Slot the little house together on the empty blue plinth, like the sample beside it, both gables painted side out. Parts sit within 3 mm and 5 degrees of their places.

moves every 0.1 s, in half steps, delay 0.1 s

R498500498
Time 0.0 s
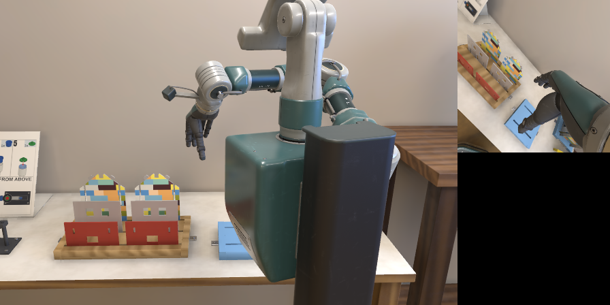C518 R479583512499600500467500595096t515488623i521606624m504606625r487607622l472604602e564539522

hold
Ri501500500r500489501l500498501
Ri502500500m501500500r500458494l502476507
Rm502500500r502437467l506446496
Rm502500500r503451448l507440468
Ri501500500l505464455
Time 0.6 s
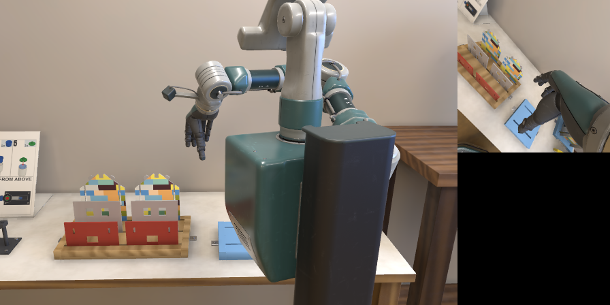C518 R479583512499600500467500595096t515488623i523605624m505606625r488560612l474574609e564539522

Rl501490466
Rl500501485
Rr500500498l501500496
R500496496r500501496l500501497
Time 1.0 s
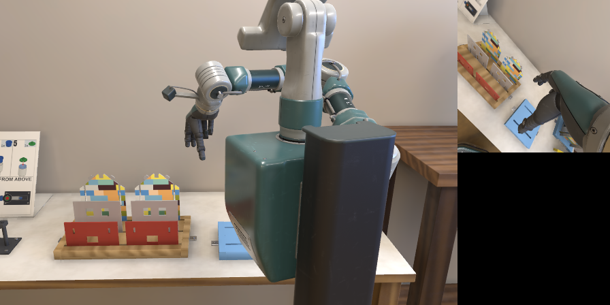C518 R479583512499600500467500595096t515488623i524605624m506606625r490539570l478538562e564539522

R500490496r500501496l500500499e500490500
R498480496l500501499e500480500
R498470498e500470500
R498460498e500464500
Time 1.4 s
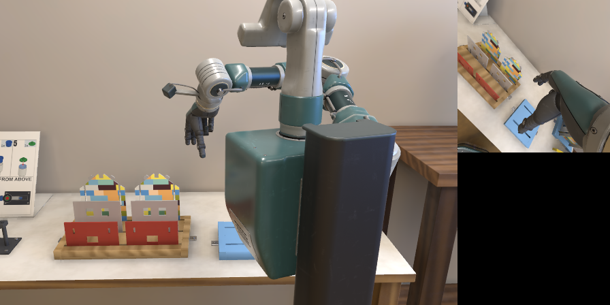C518 R479581512499600500467500595096t515488623i524605624m506606625r490540566l479539560e564537522

R498452498e500458500
R498448496e500456500
R500450496e500456500
R500452496e502456500
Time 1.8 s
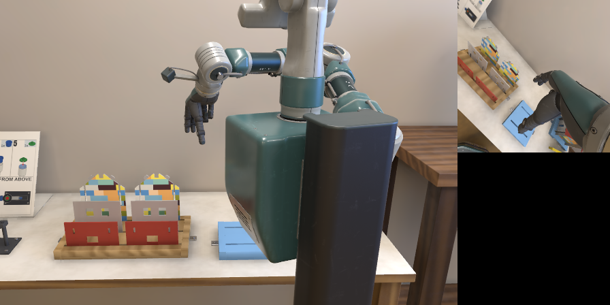C518 R479571512499600500467500595096t515488623i524605624m506606625r490540566l479539560e564528522

R498456498e500456500
R498456498e500456500
R498456496e500458500
R498458496e500460500
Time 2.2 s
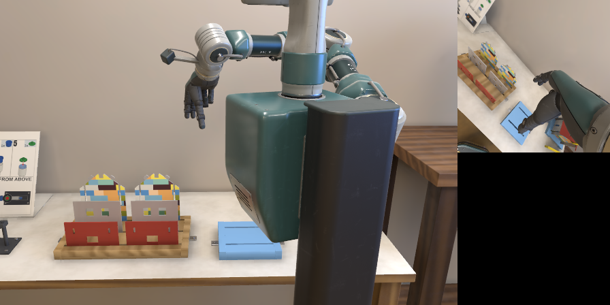C518 R479561512499600500467500595096t515488623i524605624m506606625r490540566l479539560e564518522

R498460496e500462500
R498462498e500464502
R498458498e500460502
R500456496e502456500
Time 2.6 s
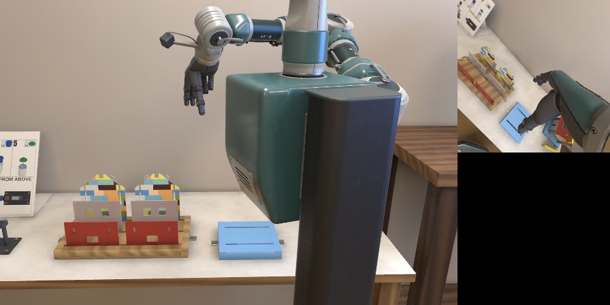C518 R479552512499600500467500595096t515488623i524605624m506606625r490540566l479539560e564510522

R500454496e502456500
R498456496e500458500
R498456498e500460500
R498462498e500462502
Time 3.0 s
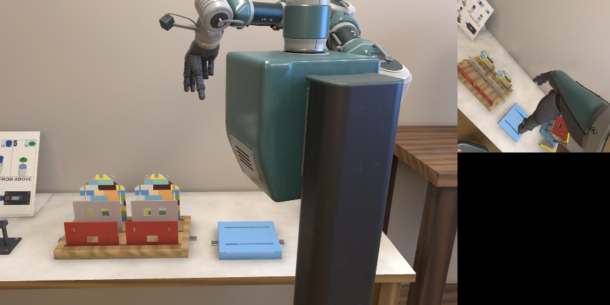C518 R479543512499600500467500595096t515488623i524605624m506606625r490540566l479539560e564500522

R498456498e500458500
R498458496e500460500
R498460496e500462500
R498462496e500464502
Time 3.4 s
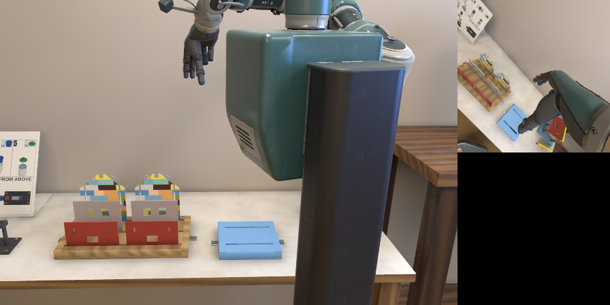C518 R479534512499600500467500595096t515488623i524605624m506606625r490540566l479539560e564491521

R498460496e500460502
R498462496e500460502
R500470496e502466502
R500480496e502478502
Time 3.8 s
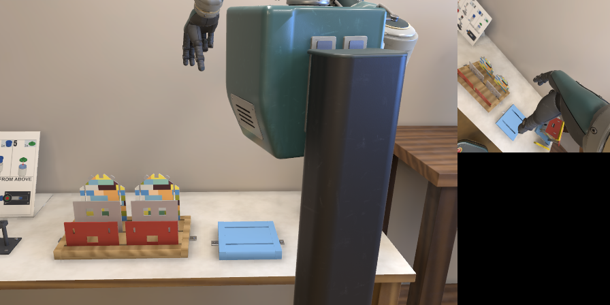C518 R479526512499600500467500595096t515488623i524605624m506606625r490540566l479539560e563483522

hold
hold
hold
hold
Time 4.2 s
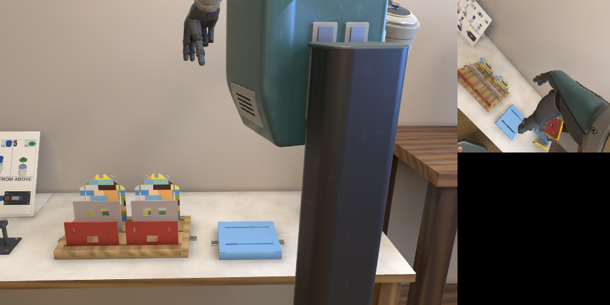C518 R479524512499600500467500594096t515488623i524605624m506606625r490540566l479539560e564480522

hold
hold
B502503500
B505511501
B510520501
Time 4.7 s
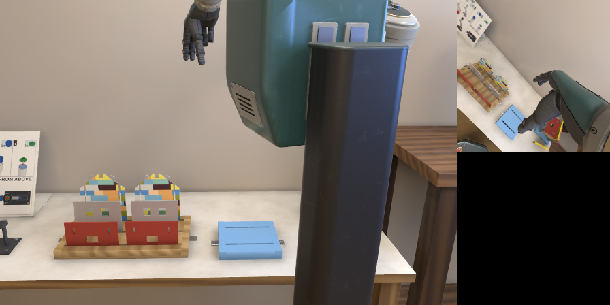C518 R479523512499600500467500595096t515488623i524605624m506606625r490540566l479539560e563480522

B515530502
B520538503
R494500498 B523545503
B526551503
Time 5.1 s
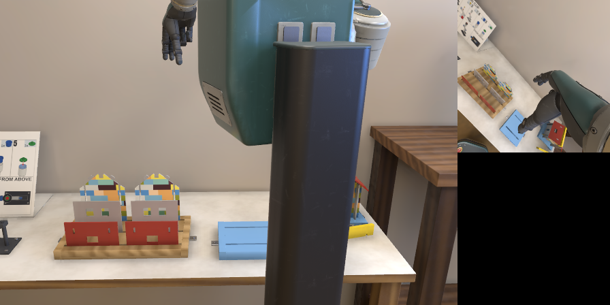C518 R462523514499600500467500594096t515488623i524605624m506606625r490540566l479539560e549480524

B528556504
B530559504
B531561504
B532562504
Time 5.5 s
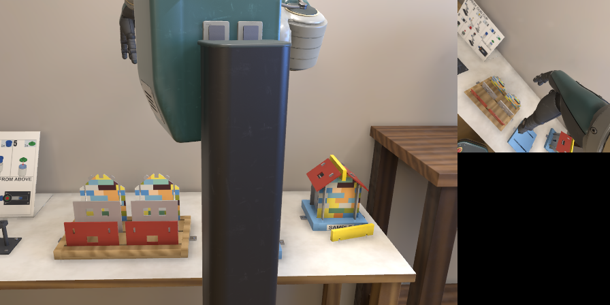C518 R434523517499600500466500594096t515488623i524605624m506606625r490540566l479539560e523480527

B532562504
B531560504
B529557504
B526552504
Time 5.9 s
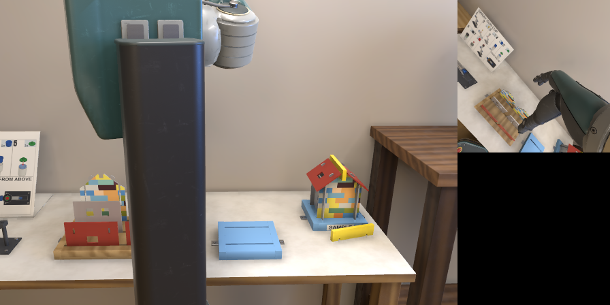C518 R404523520499600500465500593096t515488623i524605624m506606625r490540566l479539560e492480531

B523546503
B520539502
B516531502
B512523502
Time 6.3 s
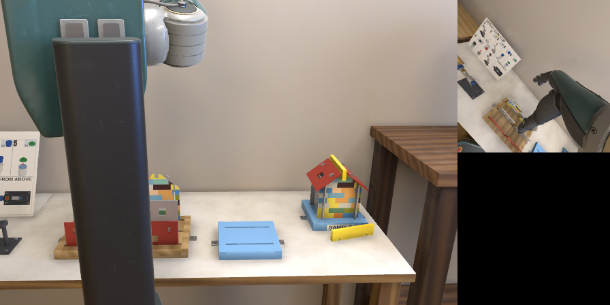C518 R382523521500600500464500593096t515488623i524605624m506606625r490540566l479539560e469480533

B507514501
hold
hold
R508500498i500498501 B500500500
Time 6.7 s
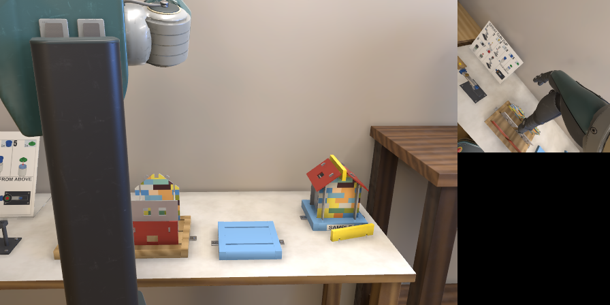C518 R376523521500600500463500593096t515488623i524605624m506606625r490540566l479539560e461480534

R510512504500502498500t500506501i500491501m500494500
R514528509502504496500t500511501i500486501m500488500
R527550517502506494500t500512501i500488500m500488500
R547568524502508492500t500512500i500490500m500488500
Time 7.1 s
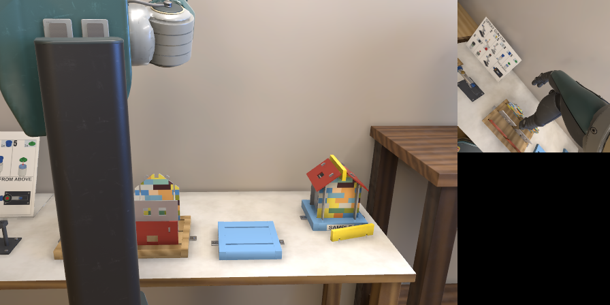C518 R379527523501600501465500594084t515496624i524593626m506597625r490540566l479539560e462481535

R559582528504508490500t500512500i500489500m500488500
R563586528504510488500t500513500i500489500m500488500
R561586528502510488500t500512500i500489500m500488500
R559586528502510488500t500511500i500489500m500488500
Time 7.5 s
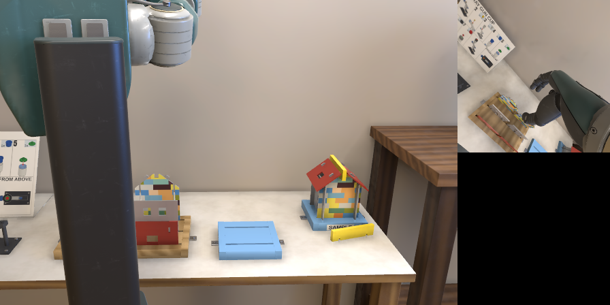C518 R392545530508600503472500596054t515512624i524580626m506582625r490540566l479539560e470489537

R559586528504510488500t500510500i500494500m500495500
R561586530504510488500t500502500i500496500m500495500
R561586530502510488500t500503500m500496500
R561588530502510488500i500497499m500498499
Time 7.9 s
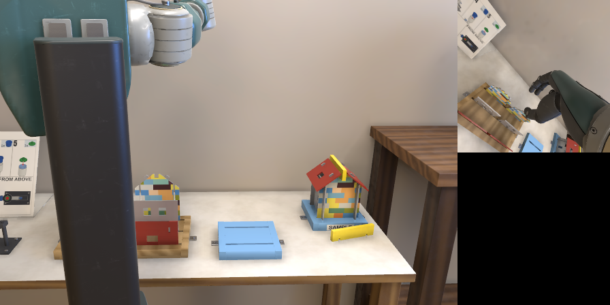C518 R405563537517598504479500598036t515521624i524571626m506573625r490540566l479539560e478498539

R559586530502510488500t501510498i500495498m500496498r500500498l500500498
R559586530502510488500t500501500i500499500m500499500r499500500l500499500
R561586530502510488500i500502501m500500501r500500501l500500501
R561586530502510488500i500503501r500500501l500500501
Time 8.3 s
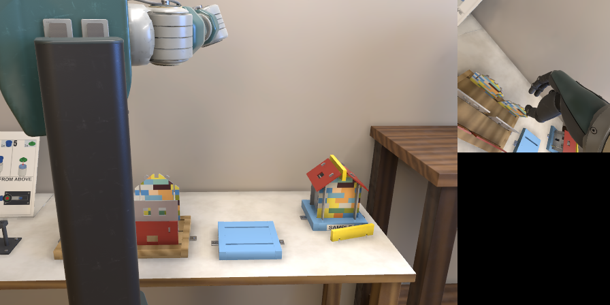C518 R419582545526597503486500599028t515526624i524568625m506570625r490540566l479539559e484506538

R561586530502510488500
R559586530502510490500
R553580526502510490500
R545568520502508492500
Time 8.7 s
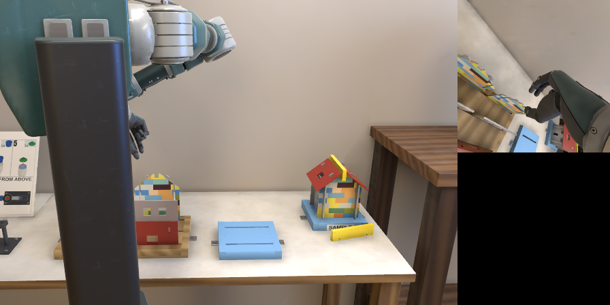C518 R432601552534594502494500600032t515523624i524570626m506570625r490540566l478539560e489515537

R530548511
R516528505500502498500
hold
hold
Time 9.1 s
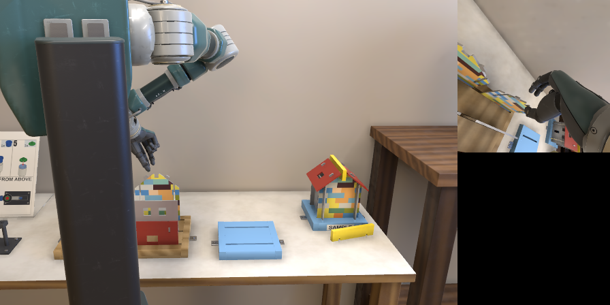C518 R438610555537593501497500600032t515523624i524570626m506570625r490540566l478539560e491520536

R498498496
hold
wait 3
R496498496
hold
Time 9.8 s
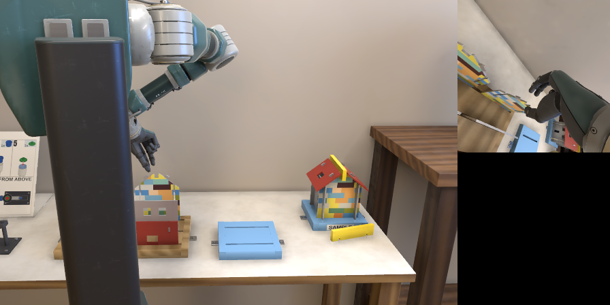C518 R438610554537593501497500600032t515523624i524570626m506570625r490540566l478539560e491520536

hold
hold
R502504500t500504500i500497500m500497500
R504512502t500506500i500495500m500495500
R506524502502498500500i500495500m500495500
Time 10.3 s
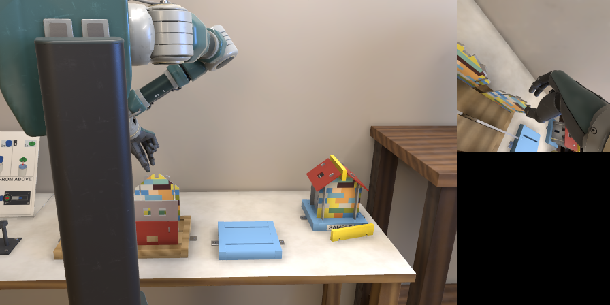C518 R438610554537593501497500600031t515524624i524570626m506570625r490540566l478539560e491520536

R510534502t500505500i500494500m500495500
R514540501t500504500i500494500m500495500
R516542499t500504500i500494500m500495500
R516542497t500504500i500494500m500495500
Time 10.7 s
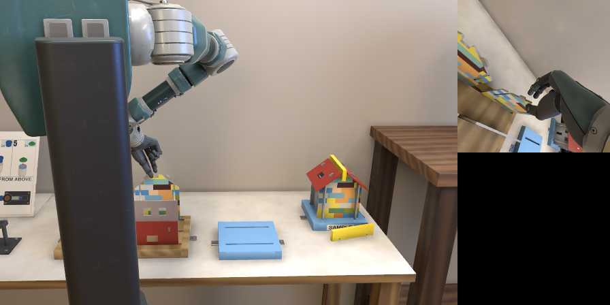C518 R440617556537593502496499600017t515531624i524562626m506563625r490540566l478539560e491524535

R514538497t500505500i500494500m500495500
R510528496t500505500i500494500m500495500
R506518498t500505500i500494500m500495500
R502508498t500505500m500495500
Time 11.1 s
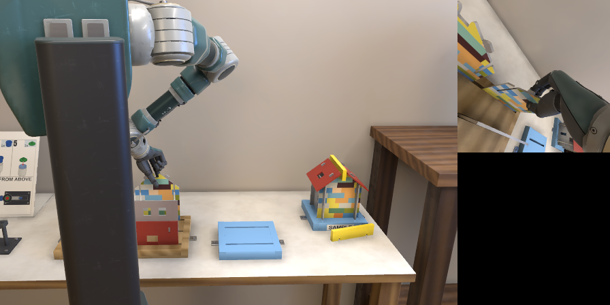C518 R443625556537593502496499600004t515536625i524555626m506556626r490540566l478539560e491528534

Rt500505498i499495498m500498499
R500500498t501516494i497491496m500494496r500501498l500500498
Rt503527487i496486493m499489493r500500497l501500497
Rt504529486i496485493m499489493r500500497
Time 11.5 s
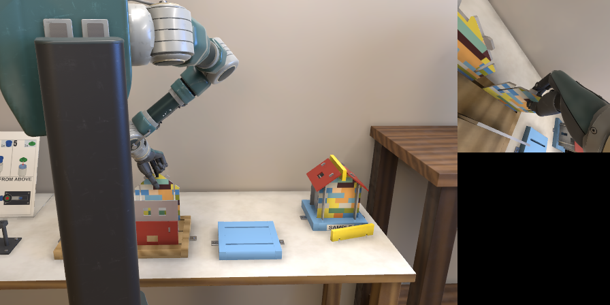C518 R444626556537593502496499600000t515538624i524552626m506553625r490540565l478539559e491529534

Ri496484493m499488494r500500497l501501497
Rr500500497
Rt503528487r500500497l500500498
Rt504528487l500500498
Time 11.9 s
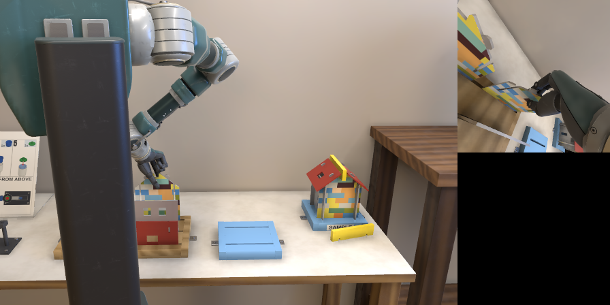C518 R444626556537593502496499600000t516539624i528551626m506552625r490540561l479540555e491529534

Ri493489495
Rt503529486
hold
Rt503528487m499488493
hold
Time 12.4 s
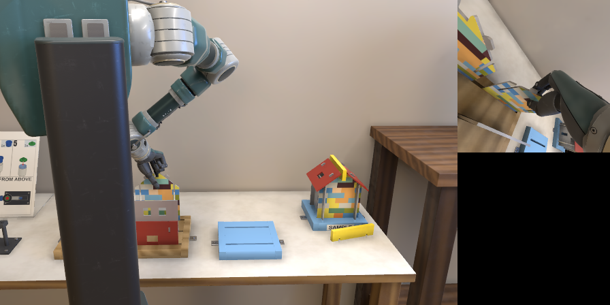C518 R444626556537593502496499600000t515539624i524553626m507553625r490540559l479540554e491529534

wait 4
R500490498
R500480496
R498464498
R498454498
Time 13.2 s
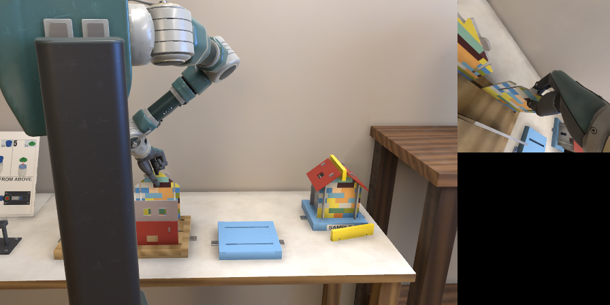C518 R444624556537593502496499600000t516540624i524553626m507553625r490540559l479540554e492528534

R496456498
R498468496
hold
hold
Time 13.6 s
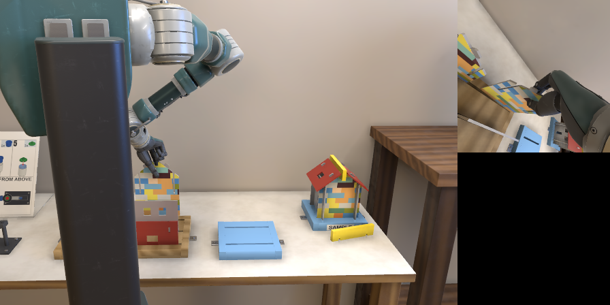C518 R444616556537593502496499600000t516540624i524553626m507553625r490540559l479540554e494523534

R498498498
hold
hold
R500496496500502500500
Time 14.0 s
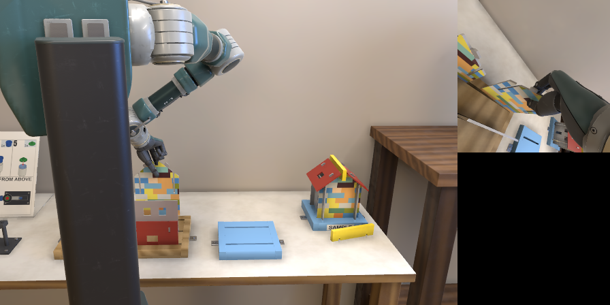C518 R444616556537593502496499600000t516540624i524553626m507553625r490540559l479540554e494523534

hold
R504496498500506500500
R508496498500512498500
R516496497500522498500
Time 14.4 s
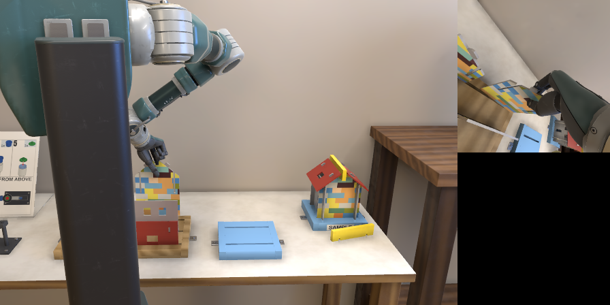C518 R444616556537593501500499600000t516540624i524553626m507553625r490540559l479540554e495523534

R522496495500530500500
R532494495500538500500
R538494493500544498500
R542496494500552498500
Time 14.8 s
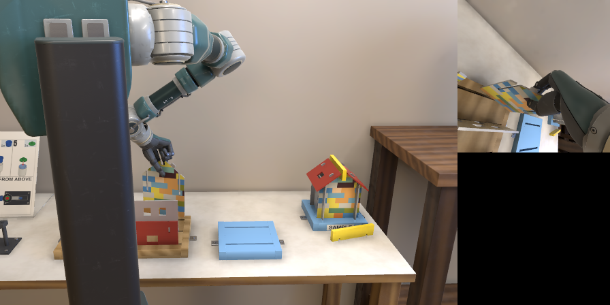C518 R450615555536593492523500597000t516540624i524553626m507553625r490540559l479540554e496524534

R544496494500556498500
R546496494500556498500
R548496492500556500500
R548496492500556500500e518500493
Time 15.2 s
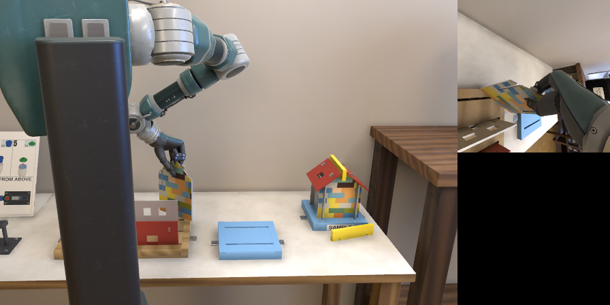C518 R460615553530593478560500580000t516540624i524553626m507553625r490540559l479540554e498526532

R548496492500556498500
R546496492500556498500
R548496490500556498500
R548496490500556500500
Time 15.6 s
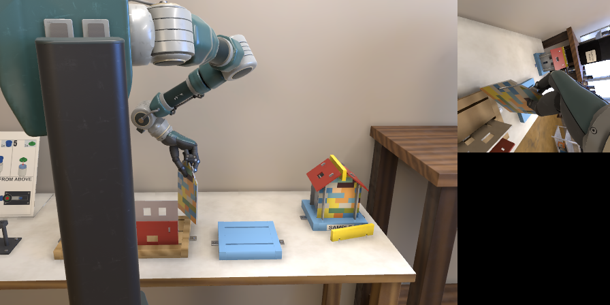C518 R470615551519593467587500549000t516540624i524553626m507553625r490540559l479540554e503526530

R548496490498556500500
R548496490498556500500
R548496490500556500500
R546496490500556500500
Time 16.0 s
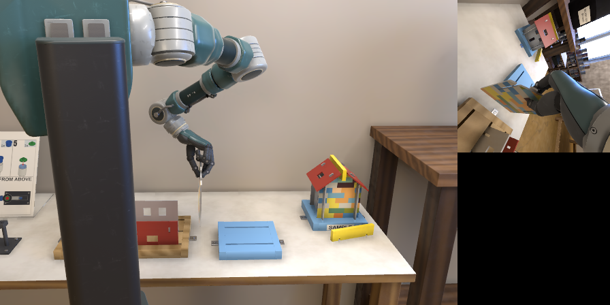C518 R480615550503592462600500510000t516540624i524553626m507553625r490540559l479540554e510526527

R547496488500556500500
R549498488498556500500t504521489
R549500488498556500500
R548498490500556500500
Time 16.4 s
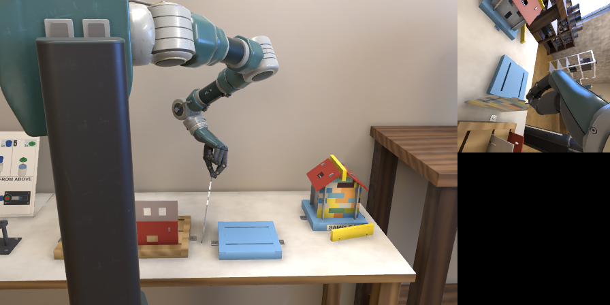C518 R490614548487592463595501468000t516547622i524551625m507549623r490540559l479540554e517526522

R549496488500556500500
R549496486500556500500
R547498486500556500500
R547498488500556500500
